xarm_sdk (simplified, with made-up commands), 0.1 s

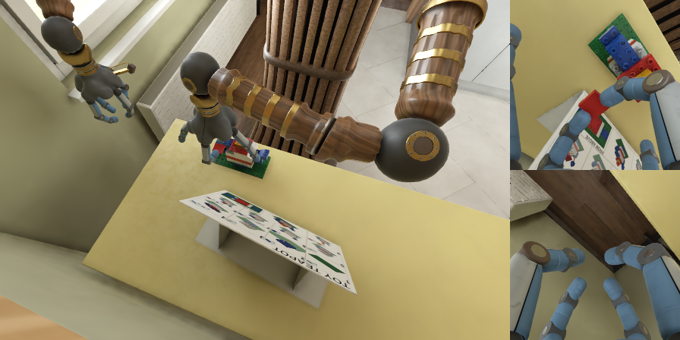R 415 -560 828, 0 0 -100, 100 0 0, 44, tips 0 -32 178, 32 0 179, 0 32 179, -32 0 179. L 452 -153 861, 1 -1 -100, -100 -7 -1, 25, tips 0 22 162, 122 0 174, 0 -22 162, -122 0 174. Base. Camera 785 94 1493, -43 -16 -89, -35 94 0
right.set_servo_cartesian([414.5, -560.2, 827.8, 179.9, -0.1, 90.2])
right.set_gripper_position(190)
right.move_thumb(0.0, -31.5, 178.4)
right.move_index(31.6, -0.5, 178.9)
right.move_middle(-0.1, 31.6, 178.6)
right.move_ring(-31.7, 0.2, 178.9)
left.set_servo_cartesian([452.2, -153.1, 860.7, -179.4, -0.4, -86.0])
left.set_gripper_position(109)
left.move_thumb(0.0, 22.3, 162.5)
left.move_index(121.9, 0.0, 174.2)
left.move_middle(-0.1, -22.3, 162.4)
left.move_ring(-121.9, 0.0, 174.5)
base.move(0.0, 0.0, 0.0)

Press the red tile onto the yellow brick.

right.set_servo_cartesian([414.7, -560.3, 827.6, 179.9, 0.0, 90.2])
right.move_index(32.4, -0.4, 178.2)
right.move_middle(-0.1, 32.0, 178.5)
right.move_ring(-31.8, 0.5, 178.4)
left.set_servo_cartesian([412.4, -128.2, 853.1, -180.0, 0.1, -88.5])
left.set_gripper_position(45)
left.move_thumb(0.0, 19.9, 161.0)
left.move_index(121.4, 0.0, 174.4)
left.move_middle(-0.1, -18.5, 160.0)
left.move_ring(-122.0, 0.0, 173.9)
base.move(-0.1, -0.1, 0.0)
